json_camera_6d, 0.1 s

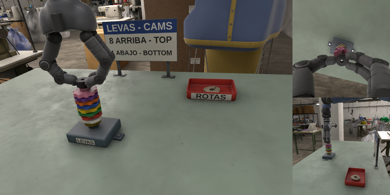R -144 -32 460, 8 89 45, 99 -5 -10, 22, tips 0 -23 158, 15 20 160, -15 22 160. Camera 315, -8 -89 -46
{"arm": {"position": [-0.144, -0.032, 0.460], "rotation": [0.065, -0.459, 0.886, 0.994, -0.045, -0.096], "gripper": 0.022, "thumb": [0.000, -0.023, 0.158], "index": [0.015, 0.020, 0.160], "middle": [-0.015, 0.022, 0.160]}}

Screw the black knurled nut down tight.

{"arm": {"position": [-0.143, -0.031, 0.458], "rotation": [0.479, -0.437, 0.762, 0.874, 0.155, -0.460], "gripper": 0.007, "thumb": [0.000, -0.015, 0.154], "index": [0.015, 0.013, 0.157], "middle": [-0.015, 0.014, 0.157]}}
